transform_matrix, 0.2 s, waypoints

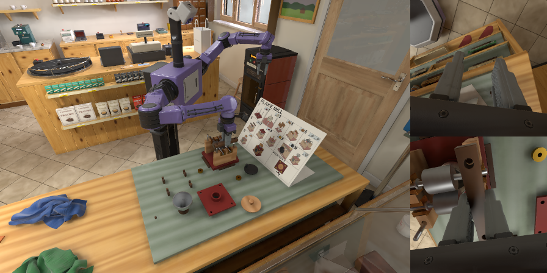R 447 -271 173, 1 1 -100, 74 -68 0, 19. L 481 361 324, 0 0 -100, 97 24 0, 38. Base. Camera 680 -1078 816, -32 74 -59, 92 39 -1
right matrix: 0.677 0.736 0.005 0.447 0.735 -0.677 0.009 -0.271 0.010 -0.003 -1.000 0.173; gripper: 0.019
left matrix: -0.237 0.971 0.000 0.481 0.971 0.237 -0.003 0.361 -0.003 0.000 -1.000 0.324; gripper: 0.038
base: 0.000 0.000 0.000

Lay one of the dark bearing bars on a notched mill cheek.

right matrix: 0.677 0.736 0.002 0.447 0.736 -0.677 0.001 -0.271 0.002 0.000 -1.000 0.155; gripper: 0.000
left matrix: -0.246 0.969 0.007 0.481 0.969 0.246 -0.014 0.360 -0.015 0.003 -1.000 0.324
base: 0.000 0.000 -0.001
